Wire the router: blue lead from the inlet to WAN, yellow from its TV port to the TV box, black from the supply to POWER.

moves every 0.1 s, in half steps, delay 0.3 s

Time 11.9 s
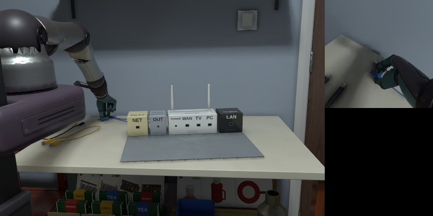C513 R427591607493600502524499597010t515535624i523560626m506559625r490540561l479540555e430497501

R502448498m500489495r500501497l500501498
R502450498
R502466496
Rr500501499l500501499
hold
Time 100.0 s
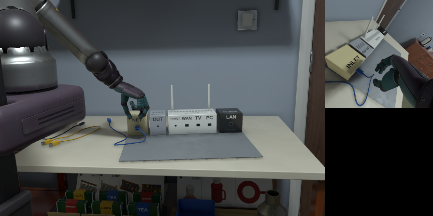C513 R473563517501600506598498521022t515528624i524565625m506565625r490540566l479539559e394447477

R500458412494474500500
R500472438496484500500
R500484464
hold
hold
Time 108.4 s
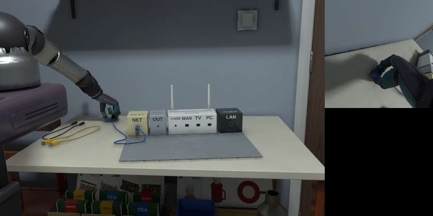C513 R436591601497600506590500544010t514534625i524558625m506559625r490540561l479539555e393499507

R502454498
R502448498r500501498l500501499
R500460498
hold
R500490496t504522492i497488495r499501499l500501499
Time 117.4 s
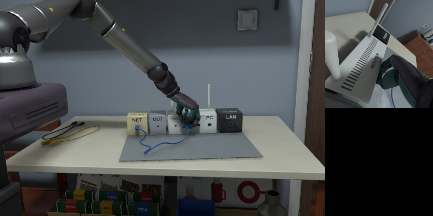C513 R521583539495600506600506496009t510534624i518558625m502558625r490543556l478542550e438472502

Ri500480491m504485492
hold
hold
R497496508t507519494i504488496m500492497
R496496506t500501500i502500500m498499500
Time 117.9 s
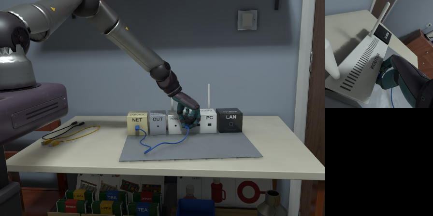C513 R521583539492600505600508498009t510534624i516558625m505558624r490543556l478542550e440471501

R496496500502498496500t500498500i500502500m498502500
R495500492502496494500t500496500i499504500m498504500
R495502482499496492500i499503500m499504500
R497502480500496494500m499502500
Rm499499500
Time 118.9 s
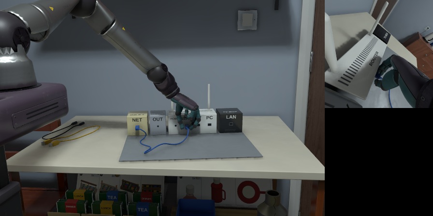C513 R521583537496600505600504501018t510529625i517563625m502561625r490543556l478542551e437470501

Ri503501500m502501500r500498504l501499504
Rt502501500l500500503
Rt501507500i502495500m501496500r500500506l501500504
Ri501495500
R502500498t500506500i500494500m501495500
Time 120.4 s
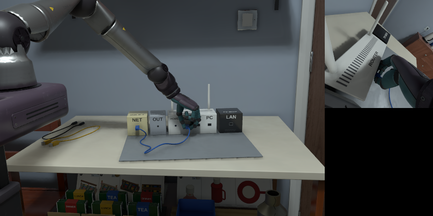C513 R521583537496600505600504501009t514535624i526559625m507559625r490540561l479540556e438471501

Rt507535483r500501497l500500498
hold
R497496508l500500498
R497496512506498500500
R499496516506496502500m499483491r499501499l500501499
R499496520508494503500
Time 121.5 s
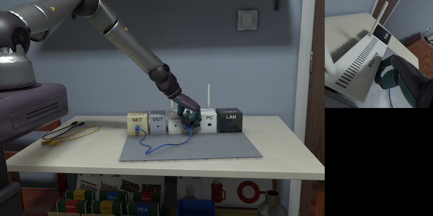C513 R522583538497600508600503503009t512535624i524558625m509559624r490543556l478542551e440470501

R491494519502506494500
R493494520498504500500t511535482i496483493
R495494520500498506500
R495494518502494506500t512535482m495482490
hold
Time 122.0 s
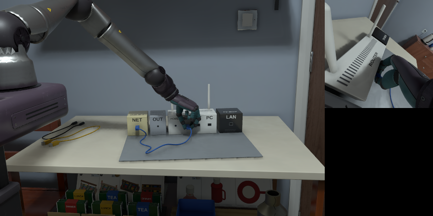C513 R522583538502600507600498500008t512536624i524558625m510560625r490543556l478542551e433473503

R495494516
Rm505486493
hold
R499496512
Ri497482492m499485492
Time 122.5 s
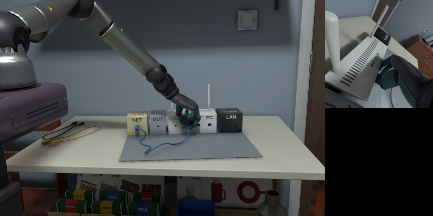C513 R521583539499600508600501503009t514535624i523559625m502558624r490543556l478542551e436472502

hold
Rt505519493i498491497m500492497
R497496508502498500500t501500500i500500501m503499500
R498496504502494500500t501498500i500502500m503502500
R498498498502488500500t501497500i500504500m501504500
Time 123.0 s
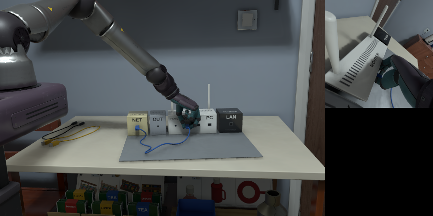C513 R521583539499600508600501503009t514535624i523559625m504559624r490543556l478542551e436472502

R497498490500480500500t501497499i500504499m500504499
R499500482500474498500i501504500
R500500476498472498500i501503500m500499500
R500502472498470498500t500499500
R502502474498472500500m500499501r500498502l500499502
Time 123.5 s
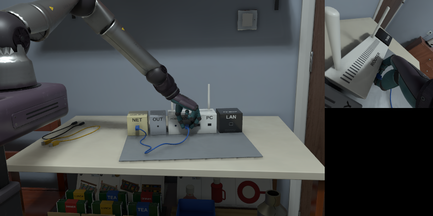C513 R521583538499600508599500513019t514530624i523564625m507563624r490543556l478542551e439469500

R501502478500476500500i500499500m500501501r500499504l500499503
R501500484500484500500t501500501r500498507l501498506
Rl500499503
Rm499501500r500500504l501498503
Rt500501500r500500502l501499503
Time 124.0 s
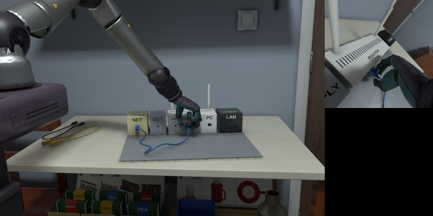C513 R521584533498600507596500529019t515529624i524564626m507563625r490541561l478540555e446464496

Rr500500502l501499503
hold
Rr500499501l500500501
Rt500506500i500495500m500495500r500499501
R500500496r500499501
Rt500505500i500494500m500495500
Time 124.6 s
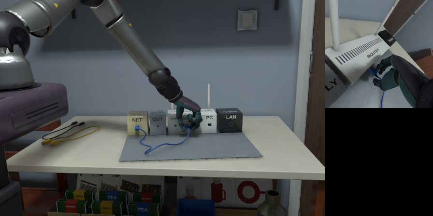C513 R521584533498600507595500530019t515530624i524564626m506563625r490541565l479539559e447463495

Rt500500499i500499500m500495500
Rm500495500
Rm500495500
R498498500m500495500
R498498506t500499500m500495500
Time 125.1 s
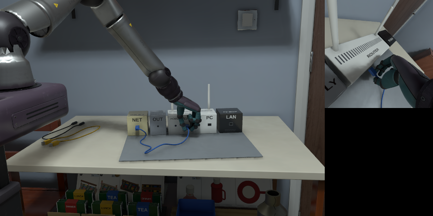C513 R521584533498600507595500530011t515533624i524561626m506556625r490540566l479539559e447463495

R499496508i500497499m500499500
Rt501510497i499492497m500497497r500500499l500500499
Rt502517495i498489497m500495496r500500497l501500497
Rt502518494i498489496m500494496
Rt502520493i498487496m499493497r500500497l501501497
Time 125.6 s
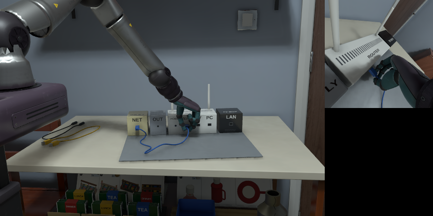C513 R521584534498600507595500530008t515532624i524560626m506550625r490540566l479539559e447464495

Rt503524490i498485494m499491495r500500497l501500497
Rt503527489i497484494m499489494l500500498
R496498506t504532485i496481492m498487492r500500497l500500498
R497496512t504533484i496480492m498486492l500500498
R497494516502498502500r500501497l500501498
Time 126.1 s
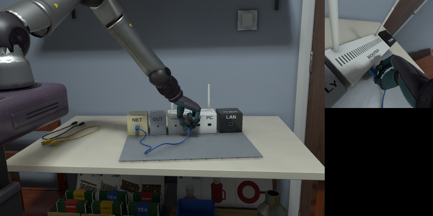C513 R522584533498600507596500529004t515535623i525559626m506549624r490540561l479539555e447464495

R497492522504498504500t504533484i495479492m499486492l500501498
R496492524506496502500t504534483
R493494522508494497500i494479491m498485491r499501499l500501499
R493494518505494492500
R493494518501496492500
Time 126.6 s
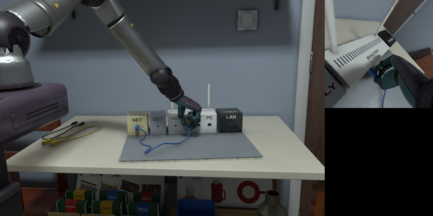C513 R522583534497600507596501530003t515535624i522557626m506548624r490541557l479540552e448464494

R495492518498502494500t505536482r500502499l500501499
R495492514496506500500
R495492512498506504500
R497494512504500504500
hold
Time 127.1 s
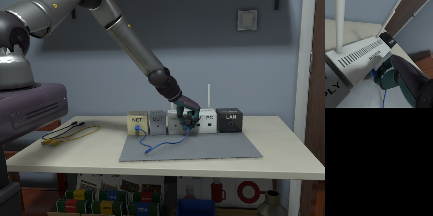C513 R522583535500600506595498530002t515534624i517556625m506547624r490543556l478542551e445465497

hold
R497494512504498500500
hold
hold
R498496506
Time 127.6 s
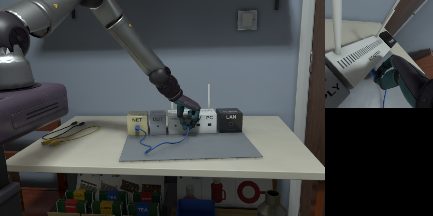C513 R522583535498600507596500529002t515534624i517556625m506547624r490543556l478542550e446464496

R498498498
R499498492
R499500490
R499498490
hold
hold
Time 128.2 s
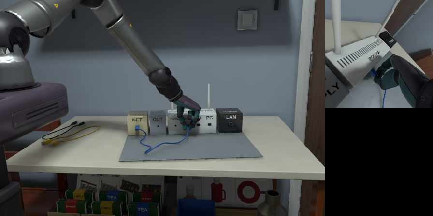C513 R522583535498600508595499530002t515535624i517556625m506547624r490543556l478542550e447464495

R500498494
hold
hold
Rt502531485i503481492m499490493l500500501
Rt500516494i504490496m500501499r500498503l501498502
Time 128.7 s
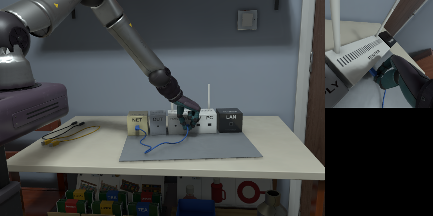C513 R522583534498600508595499530000t517536624i517557625m506546623r490543556l478542550e447463495

Rt496497501i505503500m501514503r500499505l501497505
Rt494491502i502507500m501519505r500498506l501498508
Rt494490502i502507500m501519504
R497494508502498500500t497492501i502508501m500509502r500500502
Rt499497500i502508501r500500502
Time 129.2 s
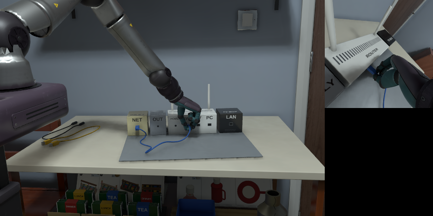C513 R522584532498600507596500529000t519539623i522557625m506550623r490541560l479539554e447464495

Ri503508502r500500502
R496488504i502506501r500500502
R495476490i500499500r500500502
R475454480502492500500i499497499
R444436474502480498500
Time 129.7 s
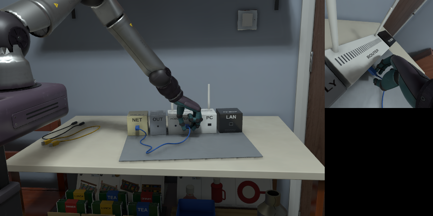C513 R521583534498600508595500530019t515531624i525566626m506563626r490541565l479539559e447463495

R410432472502464494500i499497500
R382440476503448492500
R369456483505438492500i500499500e465426460
R365470487505432492500e474442464
R363482491507428491500e484456469
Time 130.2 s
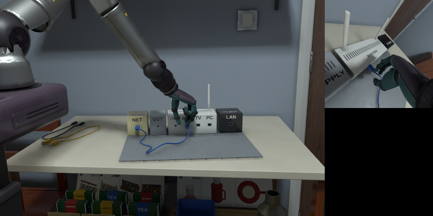C513 R513574530499600509591497541018t515530624i524563625m506563626r490541566l479539559e442449489

R367488493510426493500e494468472
R371494493510424493500
R373498494512422495500
R377500496512422495500
R380502498512422497500
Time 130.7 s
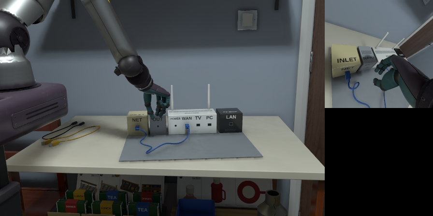C513 R486568528501599513562489578017t515530624i524562625m506563626r490541566l479539559e438440483

R382504498514422499500
R382506498514422501500
R384510498514422501500
R384512498512422503500
R382514498512422503500
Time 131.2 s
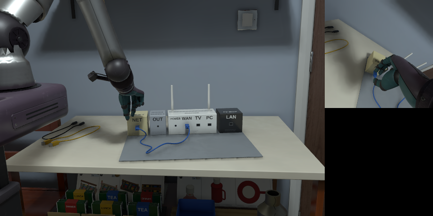C513 R459569529495598521508480598017t515530624i524562625m506563626r490541566l479539559e440440482

R380518498512422505500
R378522500513424507500e490540537
R378526500511424507500
R374534500511428507500
R372540501509430507500
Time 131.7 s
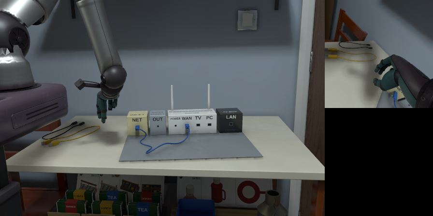C513 R437571529483596523463472588017t515530624i524562625m506563626r490541566l479539559e441445486

R376546500509438507500
R388550501507448508500
R410546500504462506500
R434538498
R460524497
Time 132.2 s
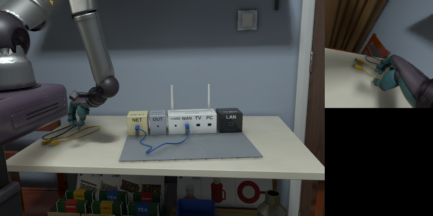C513 R410579530468593516426464557017t515530624i524562625m506563626r490541566l479539559e436456495

R480514497
hold
hold
hold
hold
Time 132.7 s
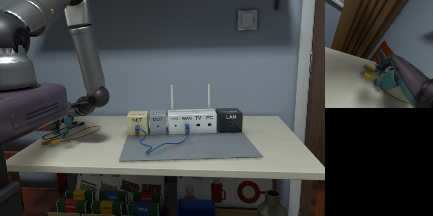C513 R401585530465593514421463549017t515530624i524562625m506563626r490541566l479539559e433462499

hold
hold
R502498498
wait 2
R501504490500498500500
R499510482500496500500
R498518472500492500500
R496522466500492500500
R496524472500492500500
R497524484
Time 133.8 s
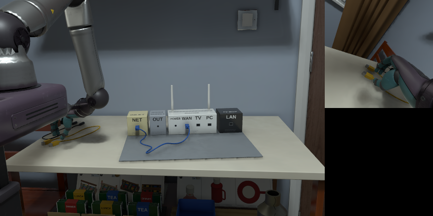C513 R401586528464593513421463548017t515530624i524562625m506563626r490541566l479539559e433463499

R496518494
R494512500m500499500
R490512503498500498500
R490510503496500496500
R490510503493500490500m500496499
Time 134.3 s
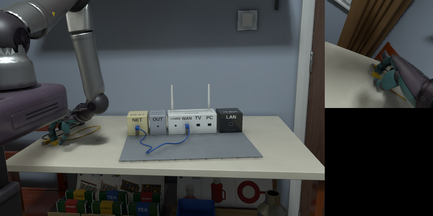C513 R399590525464592513419462545019t515530624i524562625m506565626r490541566l479539559e434466501

R490508503493500486500m500495499
R492510503491500481500
R494510500486500475500t500500501i499498500m500495499
R496510498484500471500
R500508498482502467500i499497500
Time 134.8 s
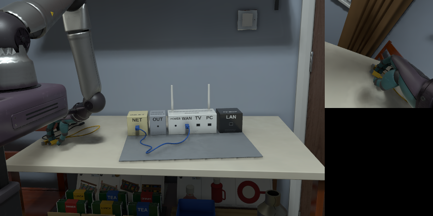C513 R397590526468594509417468546018t515531624i524564625m506564626r490541566l479539559e430464501

R500508496482500465500t500497501
R502506496481500463500
R504504496486500473500t500494501
Rt501493501m500498499
Rt500494501i500499499
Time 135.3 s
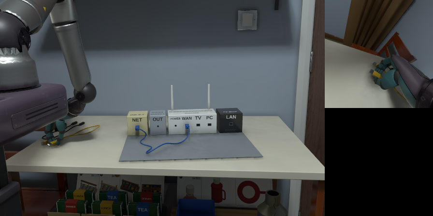C513 R397591526489599498413492548013t515535624i523563626m506562625r490541566l479539559e418458499

Rt500495501
Ri500501500m499500500
Rm499501500
Rt499502501i500496501m500496501
Rt499504500i500495500
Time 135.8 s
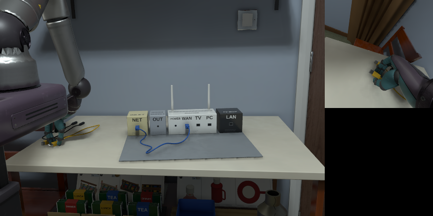C513 R398592526496600494413499549015t516531624i523562625m506561625r490541566l479539559e414456498

Rt499505500i500494500
Rt500506498i500497499m500499499
Rt501514495i499494497m500496497r500500498l500500498
Rt502522492i498490496m499492496r500500497
Rt502523492i498489496m499490496l501500497
